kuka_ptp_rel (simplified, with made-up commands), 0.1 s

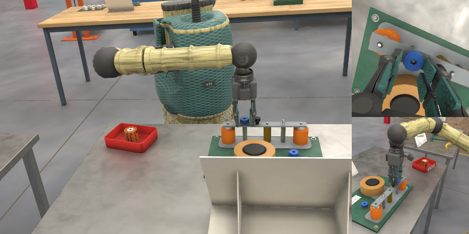R joints 111 29 83 96 -72 -92 -97, 738 -21 103, 0 -1 -100, 29 96 -1, 36. Torso joints 461. Camera 1928 -448 754, -89 14 -44, 20 97 -10

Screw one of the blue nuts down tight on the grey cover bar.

PTP_REL {A1 0.67, A2 0.04, A3 -0.94, A4 0.13, A5 0.54, A6 0.57, A7 5.60}
GRIP(23.5)
